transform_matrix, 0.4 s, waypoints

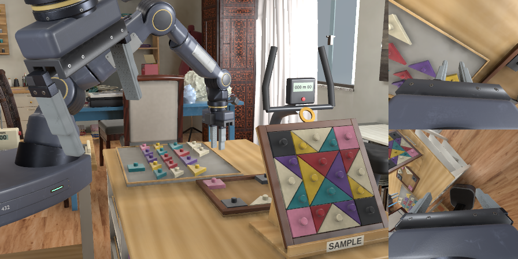R 603 -236 1125, 0 39 -92, 4 -92 -39, 110. L 331 625 880, 0 0 -100, 93 -37 0, 28. Base. Camera 919 -591 1197, -48 86 -19, 87 49 -1
right matrix: 0.999 0.041 -0.002 0.603 0.038 -0.921 0.389 -0.236 0.014 -0.388 -0.921 1.125; gripper: 0.110
left matrix: 0.369 0.929 0.001 0.331 0.929 -0.369 0.003 0.625 0.004 0.000 -1.000 0.880; gripper: 0.028
base: 0.000 0.000 0.000

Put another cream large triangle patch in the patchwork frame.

right matrix: 0.999 0.041 -0.002 0.603 0.038 -0.920 0.389 -0.236 0.014 -0.389 -0.921 1.125
left matrix: 0.361 0.933 0.000 0.222 0.933 -0.361 0.003 0.734 0.003 -0.001 -1.000 0.881
